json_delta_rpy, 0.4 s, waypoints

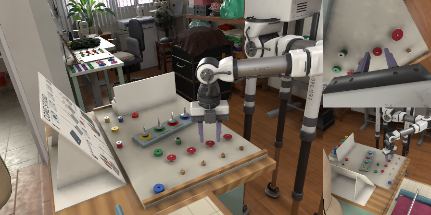R 601 122 45, 0 0 -100, -82 58 0, 41. Base. Camera 1040 666 501, -41 -80 -44, -86 50 -10

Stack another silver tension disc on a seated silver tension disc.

{"arm": {"position": {"x": 0.5, "y": 1.0, "z": -13.5}, "rotation": {"roll": 0.2, "pitch": -0.1, "yaw": 0.0}}, "base": {"forward": -0.1, "left": 0.1, "turn_left": 0.0}}
